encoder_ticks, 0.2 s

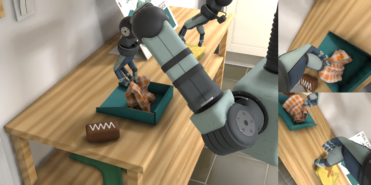R joints 170 53 31 123 45 -20 -51, 439 -232 948, -1 0 -100, 87 49 0, 46, tips 13 10 105, 18 69 105, 3 69 105, -10 69 102. L joints 136 4 51 85 59 -39 -1, 495 44 892, -46 -10 -88, -87 -17 47, 0, tips 11 -30 104, 18 -39 105, 3 -38 105, -10 -38 102. Torso joints 562. Base. Camera -174 835 1502, 53 -66 -53, -78 -62 -2
3977,2653,2404,3448,2559,1816,1472,46,13,10,105,18,69,105,3,69,105,-10,69,102,3591,2098,2628,3010,2722,1604,2040,0,11,-30,104,18,-39,105,3,-38,105,-10,-38,102,562,0,0,2048

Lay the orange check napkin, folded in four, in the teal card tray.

3977,2653,2404,3448,2559,1815,1472,46,13,10,104,18,69,105,3,69,105,-10,69,102,3561,2096,2610,3009,2701,1671,2058,0,17,-62,86,15,-19,92,5,-28,98,-10,-38,102,562,0,0,2048
